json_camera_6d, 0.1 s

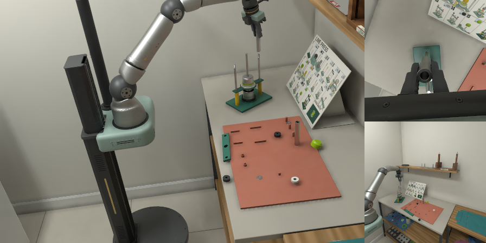R 356 -411 1940, 33 72 62, 54 39 -74, 18. Base. Camera 1086, -13 -83 -54
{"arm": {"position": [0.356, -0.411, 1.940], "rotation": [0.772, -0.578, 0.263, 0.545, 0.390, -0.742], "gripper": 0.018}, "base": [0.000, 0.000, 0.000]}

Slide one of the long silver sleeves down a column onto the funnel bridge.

{"arm": {"position": [0.357, -0.407, 1.942], "rotation": [0.772, -0.580, 0.260, 0.545, 0.393, -0.741], "gripper": 0.001}, "base": [0.000, 0.000, 0.000]}
